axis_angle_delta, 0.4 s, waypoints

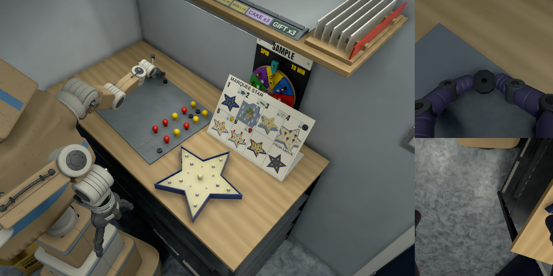R 346 -21 318, 0 0 -100, 0 100 0, 126, tips 0 -74 146, 0 74 147. L -96 906 22, -23 66 -72, 94 33 -1, 18, tips 0 18 145, 0 -16 146. Base. Camera 718 -253 1158, -25 58 -77, 91 41 1

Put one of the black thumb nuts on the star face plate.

right position: 0.0 0.0 0.0
left position: 0.2 -0.1 1.9; rotation: -0.11 -0.55 -0.83 0.6; gripper: 0.3; thumb: 0.0 -1.2 -0.5; index: 0.0 1.6 -0.6
base: 0.0 0.0 0.0
